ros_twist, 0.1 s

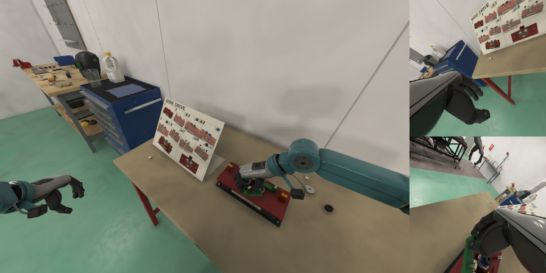R 406 -187 142, 0 1 -100, 50 86 1, 10, tips 16 36 123, 24 61 125, 5 59 124. L 408 371 165, 0 1 -100, -100 0 0, 33, tips 16 -23 125, 24 -70 126, 7 -70 126. Base. Camera 131 -9 599, 79 -9 -61, -11 -99 0

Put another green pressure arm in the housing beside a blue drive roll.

right_twist: {linear: {x: 0.100, y: -0.018, z: 0.027}, angular: {x: 0.00, y: -0.01, z: -0.70}}
right_gripper: {position: 0.000}
right_thumb: {thumb_x: 0.000, thumb_y: 0.000, thumb_z: 0.000}
right_index: {index_x: 0.000, index_y: 0.000, index_z: 0.000}
right_middle: {middle_x: 0.000, middle_y: 0.000, middle_z: 0.000}
left_twist: {linear: {x: 0.000, y: 0.000, z: 0.000}, angular: {x: 0.00, y: 0.00, z: 0.00}}
left_gripper: {position: 0.032}
left_thumb: {thumb_x: 0.000, thumb_y: 0.000, thumb_z: 0.000}
left_index: {index_x: 0.000, index_y: 0.000, index_z: 0.000}
left_middle: {middle_x: 0.000, middle_y: 0.000, middle_z: 0.000}
cmd_vel: {linear: {x: 0.000, y: 0.000}, angular: {z: 0.00}}
